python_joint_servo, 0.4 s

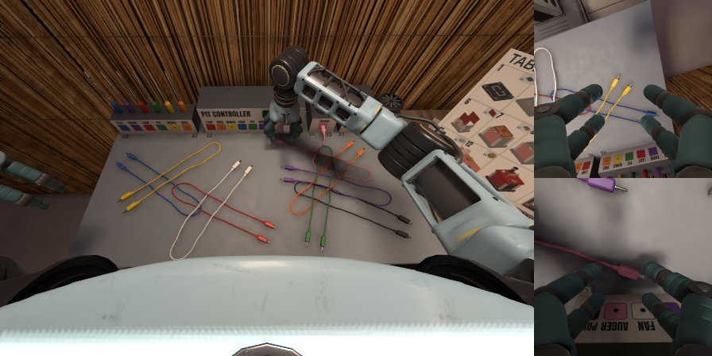R joints 63 14 -65 75 59 -99 -37, 521 -47 52, 0 0 -100, 0 100 0, 40, tips 19 -28 131, 19 28 131, -19 29 131, -19 -28 131. L joints 60 127 -51 135 112 -88 -93, 256 423 215, 0 0 -100, 30 95 0, 40, tips 19 28 131, 19 -28 131, -19 -28 131, -19 28 131. Torso joints 713. Base. Head 0 63. Camera 116 3 542, 45 0 -89, 0 -100 0
right.servo_j([1.099, 0.238, -1.130, 1.314, 1.036, -1.732, -0.645])
right.gripper.move(0.040)
right.move_thumb(0.019, -0.028, 0.131)
right.move_index(0.019, 0.028, 0.131)
right.move_middle(-0.019, 0.029, 0.131)
right.move_ring(-0.019, -0.028, 0.131)
left.servo_j([1.055, 2.211, -0.891, 2.362, 1.956, -1.529, -1.628])
left.gripper.move(0.040)
left.move_thumb(0.019, 0.028, 0.131)
left.move_index(0.019, -0.028, 0.131)
left.move_middle(-0.019, -0.028, 0.131)
left.move_ring(-0.019, 0.028, 0.131)
torso.move(0.713)
base.move(0.000, 0.000, 0.000)
head.move(-0.001, 1.101)

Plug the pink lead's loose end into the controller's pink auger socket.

right.servo_j([1.059, 0.320, -1.163, 1.352, 1.044, -1.668, -0.669])
right.move_thumb(0.019, -0.029, 0.131)
left.servo_j([1.055, 2.211, -0.892, 2.360, 1.956, -1.529, -1.630])
